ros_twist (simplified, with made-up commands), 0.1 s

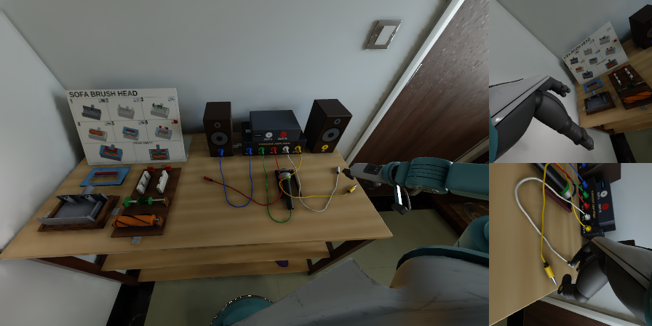R 324 -545 57, 11 -44 -89, 94 34 -5, 12, tips 18 28 106, 17 66 108, 6 43 74. L 418 379 418, 0 0 -100, -100 0 0, 96, tips 15 12 123, 21 -106 124, 4 -106 125. Base. Head -23 47. Camera 161 -31 533, 63 -27 -73, -39 -92 0

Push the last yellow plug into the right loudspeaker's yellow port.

right_twist: {linear: {x: -0.002, y: 0.009, z: -0.011}, angular: {x: -0.02, y: -0.12, z: -0.16}}
right_gripper: {position: 0.012}
right_thumb: {thumb_x: 0.000, thumb_y: 0.000, thumb_z: 0.000}
right_index: {index_x: 0.000, index_y: 0.000, index_z: 0.000}
right_middle: {middle_x: 0.000, middle_y: 0.000, middle_z: 0.000}
left_twist: {linear: {x: 0.000, y: 0.000, z: 0.000}, angular: {x: 0.00, y: 0.00, z: 0.00}}
left_gripper: {position: 0.096}
left_thumb: {thumb_x: 0.000, thumb_y: 0.000, thumb_z: 0.000}
left_index: {index_x: 0.000, index_y: 0.000, index_z: 0.000}
left_middle: {middle_x: 0.000, middle_y: 0.000, middle_z: 0.000}
cmd_vel: {linear: {x: 0.000, y: 0.000}, angular: {z: 0.00}}
head: {pan: 0.00, tilt: 0.00}
